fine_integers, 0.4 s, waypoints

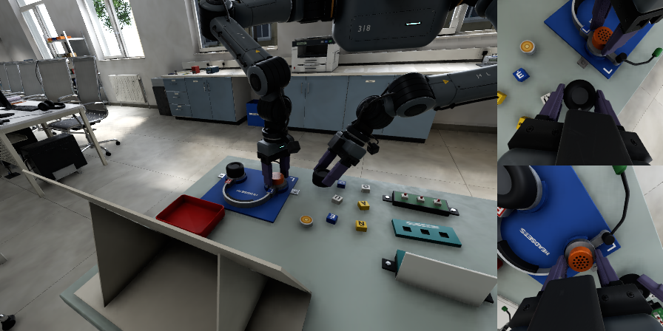R 429 -306 44, 0 0 -100, -78 63 0, 54. L 410 -170 51, 20 -54 -82, -94 -35 0, 58. Base. Camera 992 -205 412, -83 -27 -49, -26 96 -8
42884,-30550,4448,-13510,28339,44,5391,41010,-17031,5083,22264,-15424,6975,5755,0,0,0

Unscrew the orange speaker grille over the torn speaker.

42853,-30530,4418,739,31438,-60,5390,40995,-17047,5084,22263,-15422,6978,4800,15,8,5
